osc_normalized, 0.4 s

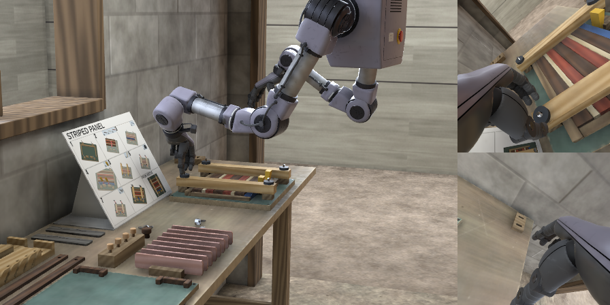R 480 -339 237, 0 0 -100, 100 0 0, 96, tips 15 -12 123, 26 105 124, 5 106 125, -16 106 122, -40 102 103. L 528 155 95, 1 0 -100, -17 99 0, 40, tips 16 -19 125, 23 -74 125, 5 -74 126, -11 -40 66, -27 -38 59. Base. Camera -613 2029 597, 46 -87 -20, -88 -47 1

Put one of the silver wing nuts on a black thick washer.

[0.000, 0.000, 0.000, 0.000, 0.000, 0.000, -1.00, 0.000, 0.000, 0.000, 0.000, 0.000, 0.000, 0.000, 0.000, 0.000, 0.000, 0.000, 0.000, 0.000, 0.000, 0.000, 0.000, 0.001, 0.048, 0.000, 0.000, 0.000, 0.15, 0.000, 0.000, 0.000, 0.000, 0.000, 0.000, 0.000, 0.000, 0.000, 0.000, 0.000, 0.000, 0.000, 0.000, 0.000, 0.000, 0.000, 0.000]
